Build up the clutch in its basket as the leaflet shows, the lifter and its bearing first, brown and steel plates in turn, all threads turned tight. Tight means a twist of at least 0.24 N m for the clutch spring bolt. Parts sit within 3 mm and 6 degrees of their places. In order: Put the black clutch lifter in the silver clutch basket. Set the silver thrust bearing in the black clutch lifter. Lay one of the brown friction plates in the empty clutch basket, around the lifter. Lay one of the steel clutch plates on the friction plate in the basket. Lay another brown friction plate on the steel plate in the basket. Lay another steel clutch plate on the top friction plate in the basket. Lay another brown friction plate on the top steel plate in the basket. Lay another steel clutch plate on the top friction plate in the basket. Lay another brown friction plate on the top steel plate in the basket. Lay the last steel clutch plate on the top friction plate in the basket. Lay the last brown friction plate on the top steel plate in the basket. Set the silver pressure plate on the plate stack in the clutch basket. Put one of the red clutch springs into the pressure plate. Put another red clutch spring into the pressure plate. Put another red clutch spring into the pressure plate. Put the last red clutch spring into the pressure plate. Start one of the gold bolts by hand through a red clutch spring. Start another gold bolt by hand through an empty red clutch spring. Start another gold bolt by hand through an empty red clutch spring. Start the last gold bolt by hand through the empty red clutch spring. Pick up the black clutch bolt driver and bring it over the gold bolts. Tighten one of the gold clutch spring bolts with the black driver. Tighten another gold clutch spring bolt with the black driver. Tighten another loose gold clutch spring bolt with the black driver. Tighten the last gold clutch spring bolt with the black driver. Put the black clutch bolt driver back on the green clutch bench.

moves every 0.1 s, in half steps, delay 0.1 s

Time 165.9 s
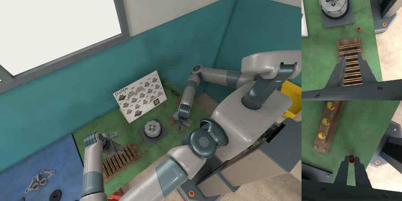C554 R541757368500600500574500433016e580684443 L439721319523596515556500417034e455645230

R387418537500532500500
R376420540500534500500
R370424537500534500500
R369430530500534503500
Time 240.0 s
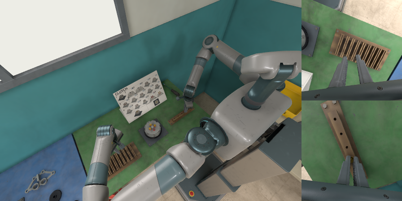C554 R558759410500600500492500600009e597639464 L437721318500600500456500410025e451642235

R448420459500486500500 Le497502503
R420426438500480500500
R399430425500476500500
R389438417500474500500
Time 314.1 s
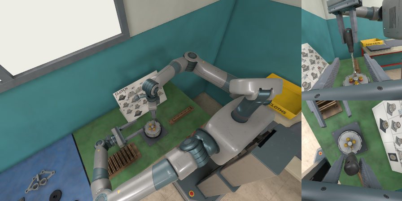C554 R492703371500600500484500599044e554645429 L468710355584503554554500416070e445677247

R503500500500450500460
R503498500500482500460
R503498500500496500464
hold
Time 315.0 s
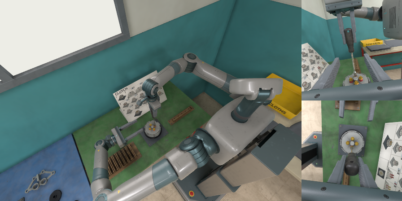C554 R492703371500600500455500589032e554646429 L468710356584503554554500416070e445677247

R503498500501646501500
R503498500500648500500e505464490
R503498500500646500500
R503498500501646501500e502480493
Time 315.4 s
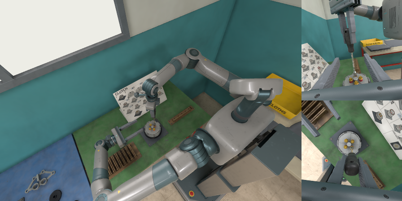C554 R492703371500600500531500595032e556638428 L468710355584503554554500416070e445677247

R503498500501652501500
R503498500501656501500e502476490
R503498500500660500500
R504498502500662500500e506456483
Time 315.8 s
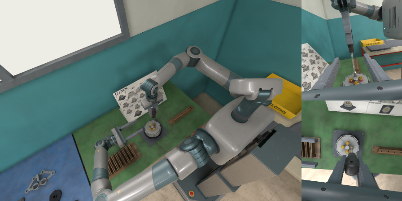C554 R492703371500600500591500541032e557634427 L468710355584503554554500416070e445677247

R503498500503662500500
R503498500501662499500
R503498500501662499500e505452473
R504498502501662499500
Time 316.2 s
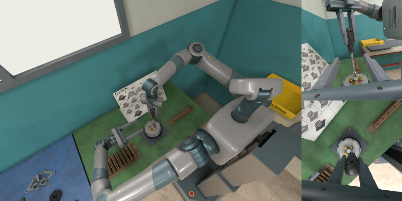C554 R492703371500600500590500455032e558627425 L468710355584503554554500416070e445677247

R506498500501662499500e507446466
R506498500501660499500
R504498499501660499500e506444459
R504498499501662499500
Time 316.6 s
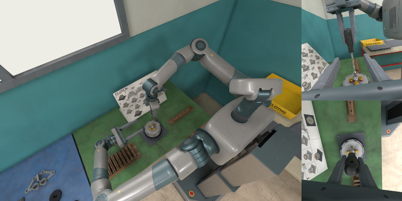C554 R492703371499600500522500403032e560619421 L468710355584503554554500416070e445677247

R504498499501662499500e504444449
R504498499500662500500
R506498500500662500500e506446442
R504498499500658500500
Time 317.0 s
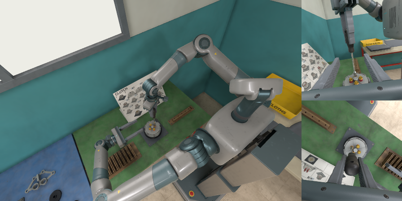C554 R492703371499600500438500421032e561609414 L468710355584503554554500416070e445677247

R504498499500650500500e503452436
R503498500500642500500e500470453
R503498500500636500500e497488476
R503498500500634500500e495500491
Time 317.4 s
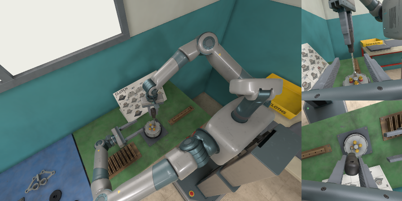C554 R492704371500600500400500492032e563601405 L468710355584503554554500416070e445677247

R504498502500604500500
R504498502500566500512
hold
hold
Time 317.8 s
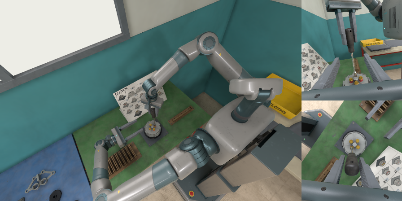C554 R492704371500600500410500544044e563600404 L468710356584503554554500416070e445677247

hold
R503498500500498500500
R504498499500466500500e492528527
R504498499500418500500e487554556
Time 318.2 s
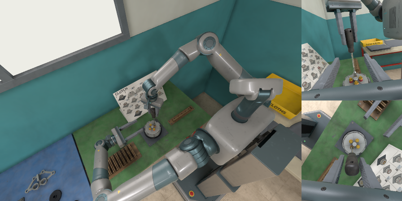C554 R492704371500600500411500546044e563600404 L468710355584503554554500416070e445677247

R503498500500378500500
R501498501500356500500
R501498501500348500500e484568553
R501498499500346500500
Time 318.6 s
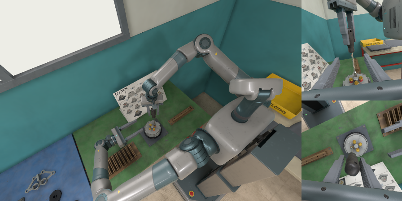C554 R492703371500600500401500484044e562608413 L468710356584503554554500416070e445677247

R503498497500344500500e485560536
R504498499500344500500
R504498502500344500500e485556528
R504500502500344500500
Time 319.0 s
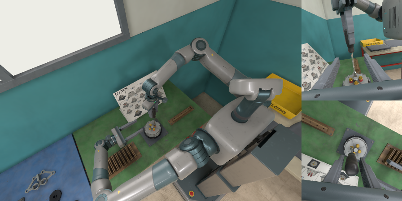C554 R492703371500600500447500415044e560618420 L468710355584503554554500416070e445677247

R503500500500344500500e485552519
R503500497500344500500
R503498497501344501500
R504498499501344501500e487548512
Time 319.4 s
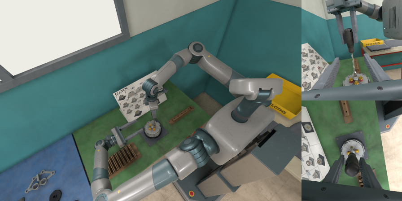C554 R492704371500600500529500404044e558626424 L468710355584503554554500416070e445677247

R503498500501344501500
R504498502501344499500e489538505
R503498500501348499500
R503498500501352499500e492522500
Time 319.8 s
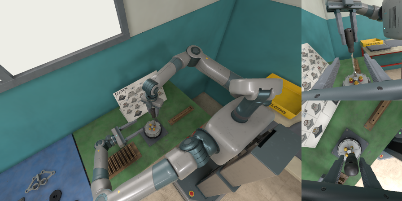C554 R492704371500600500591500459044e557633427 L468710355584503554554500416070e445677247

R503500500500354500500
R504498499500350500500e493522501
R504498499500348500500
R503498500500346500500e491532503
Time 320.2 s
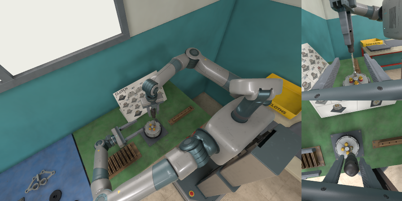C554 R492704371500600500592500539044e556637428 L468710355584503554554500416070e445677247

R501498499500370500500
R501498499500414500500
R504498499500458500460
R504498499500486500460
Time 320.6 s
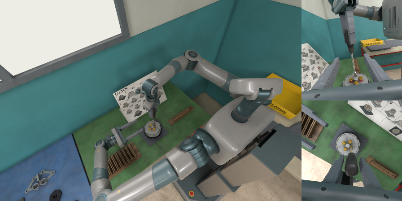C554 R492704371500600500549500587044e555641428 L468710355584503554554500416070e445677247

R504498499500496500464
hold
hold
hold
R504498499500544500500e502488496
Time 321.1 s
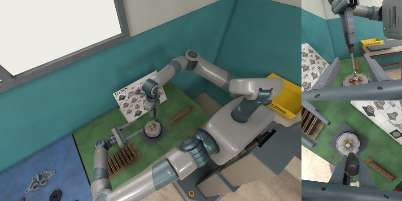C554 R492704371500600500546500589029e555642428 L468710355584503554554500416070e445677247

R504498499499588501500
R504498499499624501500
R503498500499638501500e504470493
R503498500500642500500
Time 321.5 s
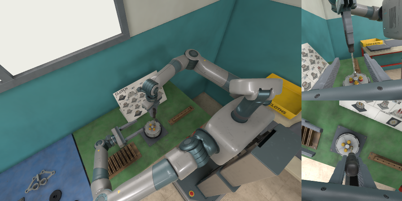C554 R492704371500600500574500567029e556639428 L468710355584503554554500416070e445677247

R503498500500642500500
R503498500501642501500
R503498500501642501500e505466487
R503498500501644501500
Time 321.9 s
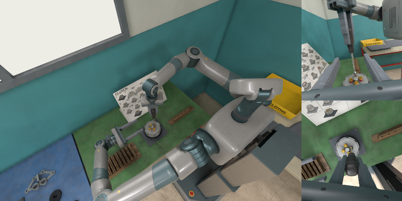C554 R492704371500600500600500496029e557635427 L468710355584503554554500416070e445677247

R503498500501644501500e505462485
R503498500501644501500e505458482
R503498500501638501500
R503498500501618501500
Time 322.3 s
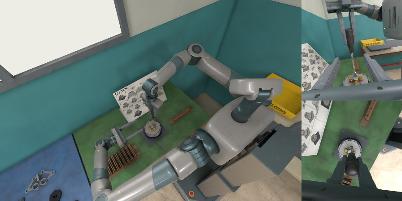C554 R492704371500600500568500427029e558629426 L468710355584503554554500416070e445677247

R503498500503594500500e502472482
R503498500501574499500
R503498500501566499500
R504498502501562499500e501478483
